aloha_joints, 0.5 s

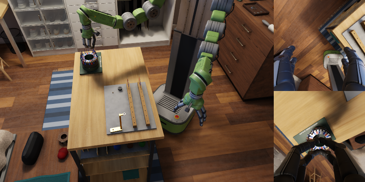R joints 35 26 33 58 109 160 60, 506 -492 1022, 0 -1 -100, 97 25 0, 0, tips 18 -6 145, 18 5 146, -18 4 145, -18 -5 145. L joints 14 49 18 42 126 140 -158, 654 346 1038, 0 0 -100, 0 -100 0, 126, tips 18 74 147, 18 -74 147, -18 -74 147, -18 74 147. Torso joints 781. Base. Camera 1329 492 1908, -55 -39 -74, -58 82 0
[0.236, 0.858, 0.314, 0.726, 2.193, 2.442, -2.750, 1.00, 0.018, 0.074, 0.147, 0.018, -0.074, 0.147, -0.018, -0.074, 0.147, -0.018, 0.074, 0.147, 0.610, 0.459, 0.576, 1.007, 1.909, 2.788, 1.046, 0.00, 0.018, -0.006, 0.145, 0.018, 0.005, 0.146, -0.018, 0.004, 0.145, -0.018, -0.005, 0.145, 0.781, 0.000, 0.000, 0.000]

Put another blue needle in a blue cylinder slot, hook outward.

[0.236, 0.856, 0.316, 0.726, 2.192, 2.443, -2.751, 1.00, 0.018, 0.074, 0.147, 0.018, -0.074, 0.147, -0.018, -0.074, 0.147, -0.018, 0.074, 0.147, 0.609, 0.431, 0.580, 1.042, 1.925, 2.794, 1.053, 0.00, 0.019, 0.019, 0.130, 0.018, -0.031, 0.120, -0.018, -0.030, 0.120, -0.018, 0.029, 0.120, 0.781, 0.000, 0.000, 0.000]
